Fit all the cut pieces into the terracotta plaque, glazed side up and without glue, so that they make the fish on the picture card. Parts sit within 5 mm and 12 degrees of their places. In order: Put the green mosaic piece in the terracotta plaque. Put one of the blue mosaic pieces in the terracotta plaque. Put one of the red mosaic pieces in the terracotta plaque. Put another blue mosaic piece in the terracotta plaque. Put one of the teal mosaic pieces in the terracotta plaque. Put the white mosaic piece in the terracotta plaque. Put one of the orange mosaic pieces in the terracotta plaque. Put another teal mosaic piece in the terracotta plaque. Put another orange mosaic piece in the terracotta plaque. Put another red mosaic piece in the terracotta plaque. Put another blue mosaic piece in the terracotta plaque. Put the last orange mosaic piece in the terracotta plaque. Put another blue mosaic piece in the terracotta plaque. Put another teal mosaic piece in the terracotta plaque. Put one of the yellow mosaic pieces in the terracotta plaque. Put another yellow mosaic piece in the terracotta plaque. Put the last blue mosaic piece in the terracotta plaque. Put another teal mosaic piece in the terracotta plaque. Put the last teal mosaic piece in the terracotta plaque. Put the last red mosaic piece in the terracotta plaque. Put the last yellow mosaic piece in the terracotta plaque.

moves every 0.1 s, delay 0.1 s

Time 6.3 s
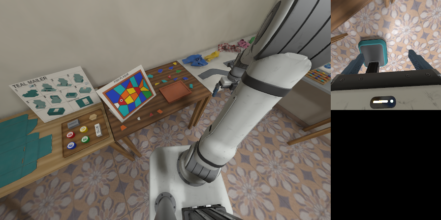C555 R593629364501600501600499509110e555519296

hold
R500497500
R500490500e500491500
R500481500e500482500
R500474500e500476499
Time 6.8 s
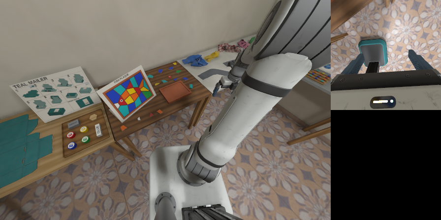C555 R593629364501600501600499509110e555520296

R500474500e499477499
R500475500e499477499
R500478500e500478500
R500484500e502479503
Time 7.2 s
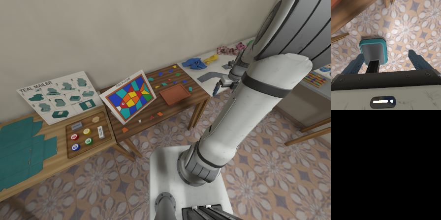C555 R593628364501600501600499509110e555518296

Re502487503
hold
hold
hold
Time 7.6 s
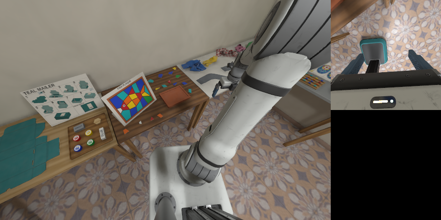C555 R593630364500600501600499509110e555519297

hold
hold
B503500495
B511500482
B522499463
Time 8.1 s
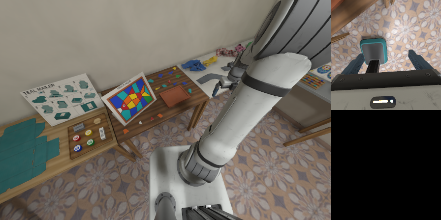C555 R593629364501600501600499509110e555519298

R502501502 B533499443
B540498427
B544497413
R500500499 B545496407
